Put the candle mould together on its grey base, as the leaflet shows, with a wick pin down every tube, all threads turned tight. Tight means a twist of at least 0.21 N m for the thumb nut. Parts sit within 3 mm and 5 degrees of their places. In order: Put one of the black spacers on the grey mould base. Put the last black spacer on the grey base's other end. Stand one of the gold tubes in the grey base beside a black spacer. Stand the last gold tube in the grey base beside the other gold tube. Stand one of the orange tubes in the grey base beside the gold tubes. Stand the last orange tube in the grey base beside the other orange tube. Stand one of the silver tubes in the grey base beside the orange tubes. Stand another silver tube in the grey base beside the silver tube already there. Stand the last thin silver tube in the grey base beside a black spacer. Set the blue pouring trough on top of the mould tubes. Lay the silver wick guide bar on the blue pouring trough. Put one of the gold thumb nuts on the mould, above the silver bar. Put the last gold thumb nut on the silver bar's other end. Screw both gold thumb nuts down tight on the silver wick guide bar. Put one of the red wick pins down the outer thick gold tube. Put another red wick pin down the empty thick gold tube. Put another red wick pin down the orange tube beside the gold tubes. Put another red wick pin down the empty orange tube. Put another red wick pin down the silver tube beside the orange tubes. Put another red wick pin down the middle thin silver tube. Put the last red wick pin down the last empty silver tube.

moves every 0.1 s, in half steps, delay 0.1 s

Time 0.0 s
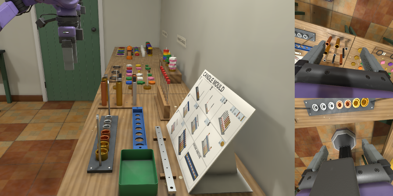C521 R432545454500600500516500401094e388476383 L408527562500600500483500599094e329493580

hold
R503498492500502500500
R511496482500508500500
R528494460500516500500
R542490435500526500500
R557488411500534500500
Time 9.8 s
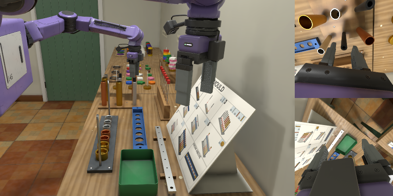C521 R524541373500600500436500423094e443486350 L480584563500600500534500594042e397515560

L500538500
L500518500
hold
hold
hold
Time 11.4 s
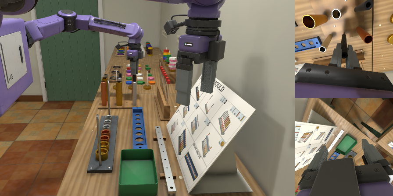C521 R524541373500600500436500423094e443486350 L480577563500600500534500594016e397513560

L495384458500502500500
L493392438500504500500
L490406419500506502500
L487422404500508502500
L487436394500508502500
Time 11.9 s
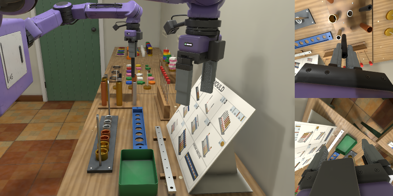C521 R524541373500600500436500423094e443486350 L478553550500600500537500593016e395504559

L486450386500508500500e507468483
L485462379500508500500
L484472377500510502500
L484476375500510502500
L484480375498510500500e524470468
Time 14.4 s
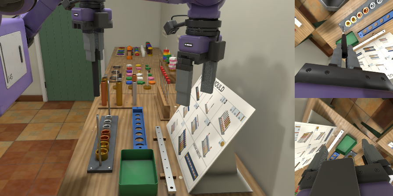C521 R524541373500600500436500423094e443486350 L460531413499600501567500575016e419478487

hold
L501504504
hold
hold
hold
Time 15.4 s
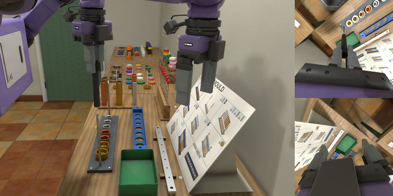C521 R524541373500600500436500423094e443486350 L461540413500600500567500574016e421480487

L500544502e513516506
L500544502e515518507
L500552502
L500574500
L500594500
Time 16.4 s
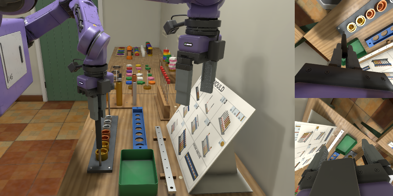C521 R524541373500600500436500423094e443486350 L461577413500600500567500574016e429493486

L500574500
L500552500
L500534500
L500518500
hold
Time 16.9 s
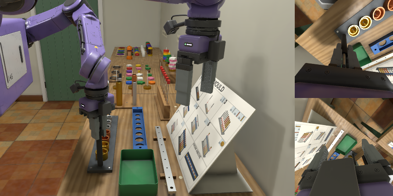C521 R524541373500600500436500423094e443486350 L461591413500600500567500574016e432500484

hold
hold
L500502500500500500520
hold
hold
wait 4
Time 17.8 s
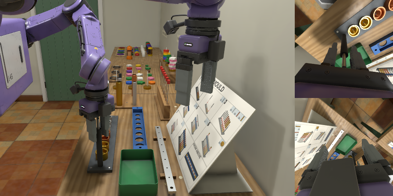C521 R524541373500600500436500423094e443486350 L461591413500600500567500574036e433500483

hold
L498492500
L500478500
L500454500
L500422502e489468518
L499398508
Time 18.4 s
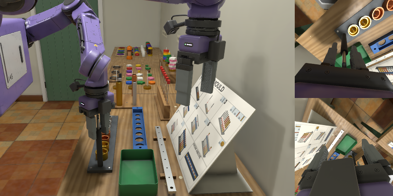C521 R524541373500600500436500423094e443486350 L461588413500600500567500574036e432498484

L501382518
L499396538
L497426562e480460563
L498460589e485474585
L500486614e482484600
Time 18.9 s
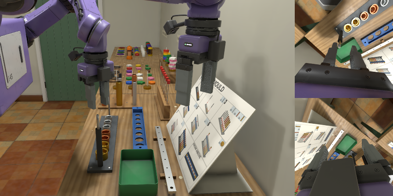C521 R524541373500600500436500423094e443486350 L461565419500600500567500574036e427487493

L499500628e476490609
L498506634e469496612
L496506633e463500611
L496506635e458506608
L496506633e452512605
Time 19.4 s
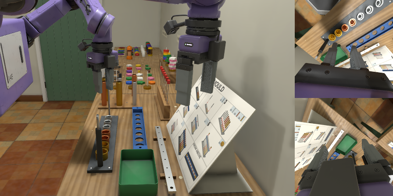C521 R524541373500600500436500423094e443486350 L461563447500600499567500574036e421485518

L498506636e447518600
L498506636502500500503e442522595
L498506636e437528590
L496508633e434532583
L496508633e431536577
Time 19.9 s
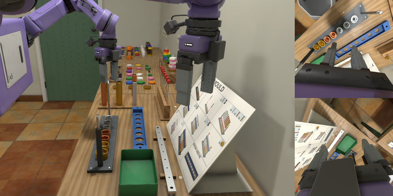C521 R524541373500600500436500423094e443486350 L460564478501600500567500574039e408489542

L496506633e431538569
L498506636e430542562
L498508636e431544555
L498508636e434546547
L496506633e438544539
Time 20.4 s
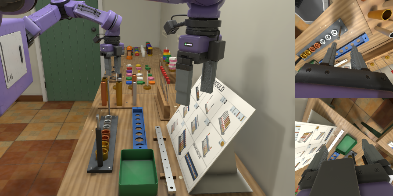C521 R524541373500600500436500423094e443486350 L460565509501600499567500574039e392498558

L496506633e443544532
L496506633
L498508636
L498508636
L498512636
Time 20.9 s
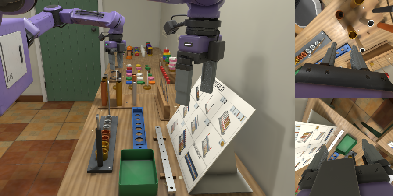C521 R524541373500600500436500423094e443486350 L459566539501600499567500574039e379508565

L498516634502500502503
L496524633
L496536623
L497552607e501526504
L498558577e506524503
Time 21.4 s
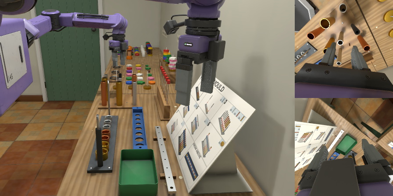C521 R524541373500600500436500423094e443486350 L459570569500600499567501574042e375513567

L498554544e504514501
L499538516e502508500
Le502502500
hold
hold
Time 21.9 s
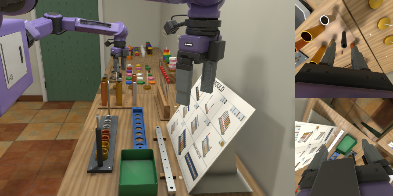C521 R524541373500600500436500423094e443486350 L459580579499600500567500574042e377516567

hold
L500512502
L500524502
L500542502
L500552500500500498486
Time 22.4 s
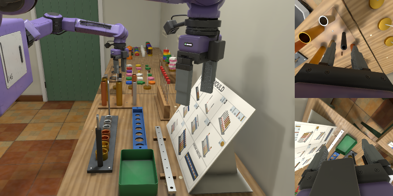C521 R524541373500600500436500423094e443486350 L459583579499600500567500574042e377516567

L500550500
L500536500
L498520500500500500500
hold
hold
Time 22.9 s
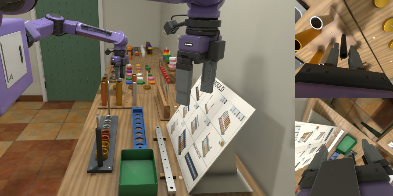C521 R524541373500600500436500423094e443486350 L459592579500600500567500574028e378518567

hold
L500500500500500500480
hold
hold
hold
L500492500
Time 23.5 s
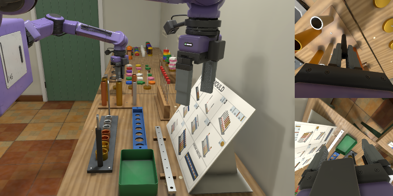C521 R524541373500600500436500423094e443486350 L459592579500600500567500574017e378518567

L500482500
L500458500
L500430500
L501404494
L501388486
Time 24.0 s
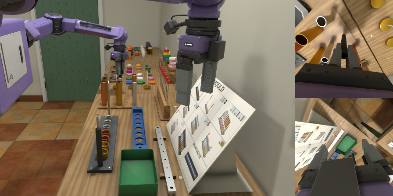C521 R524541373500600500436500423094e443486350 L459583579500600500567500574017e377517567

L499384473e494478497
L498386457e492480497
L497394440
L495400426
L495410414
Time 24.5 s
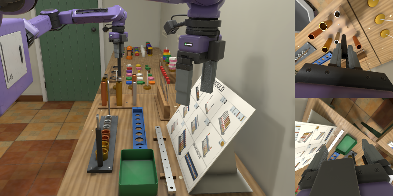C521 R524541373500600500436500423094e443486350 L458557571500600500567499574017e375512567

L495420404
L494428397
L493436393
L492444387
L493450385e516454479
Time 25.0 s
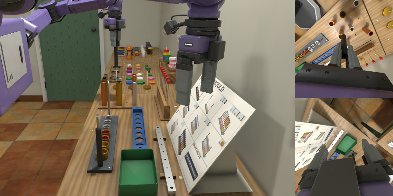C521 R524541373500600500436500423094e443486350 L457540548500600501567499574017e376502564

L493452383e521454475
L493454381
L494460379
L494466379
L493484385
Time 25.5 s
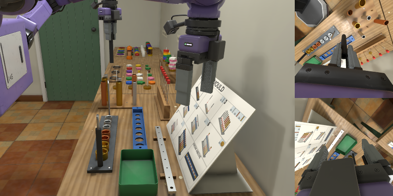C521 R524541373500600500436500423094e443486350 L455529522500600501567499574017e380491558

L494510399e529474475
L495530428
L499536461
L500530488
L498516498
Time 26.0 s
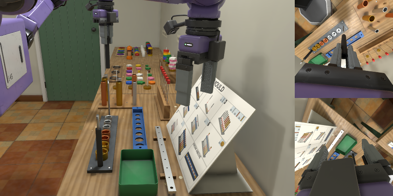C521 R524541373500600500436500423094e443486350 L454533504500600501567500574017e386485552

hold
hold
L500500498
hold
L500506500
